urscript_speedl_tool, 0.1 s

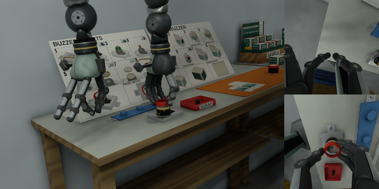R 45 258 918, -1 100 0, -62 0 79, 42, tips 0 -28 144, 23 23 145, 0 32 147, -23 24 146. L -146 222 762, 1 100 0, 59 0 81, 4, tips 0 12 145, 23 -101 130, 0 -10 147, -23 -101 131. Base. Camera 318, -2 25 97, 100 9 0

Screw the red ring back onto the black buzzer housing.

speedl(in_tool([0.009, -0.001, 0.010, 0.00, 0.00, 0.00]), a=5) # right
rq_move(199) # right
set_thumb([0.000, 0.000, 0.000]) # right
set_index([0.000, 0.000, 0.000]) # right
set_middle([0.000, 0.000, 0.000]) # right
set_ring([0.000, 0.000, 0.000]) # right
speedl(in_tool([0.000, 0.000, 0.000, 0.00, 0.00, 0.00]), a=5) # left
rq_move(247) # left
set_thumb([0.000, 0.000, 0.000]) # left
set_index([0.000, 0.000, 0.000]) # left
set_middle([0.000, 0.000, 0.000]) # left
set_ring([0.000, 0.000, 0.000]) # left
set_base([0.000, 0.000, 0.00])
